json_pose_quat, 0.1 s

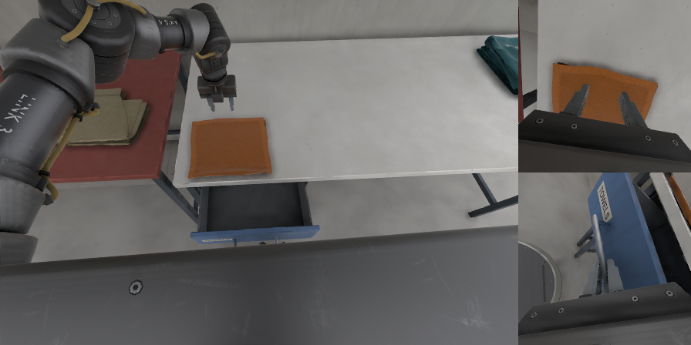R 226 -26 699, 59 60 -54, 69 -2 73, 12. L 671 80 902, 14 0 -99, -2 -100 0, 55. Base. Camera 116 -5 1447, 47 -4 -88, -7 -100 0
{"right": {"position": [0.226, -0.026, 0.699], "rotation": [0.060, 0.533, 0.699, 0.474], "gripper": 0.012}, "left": {"position": [0.671, 0.080, 0.902], "rotation": [0.001, 0.998, -0.011, 0.070], "gripper": 0.055}, "base": [0.000, 0.000, 0.000]}

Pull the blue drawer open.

{"right": {"position": [0.219, -0.025, 0.699], "rotation": [0.054, 0.534, 0.699, 0.473], "gripper": 0.000}, "left": {"position": [0.670, 0.080, 0.903]}}
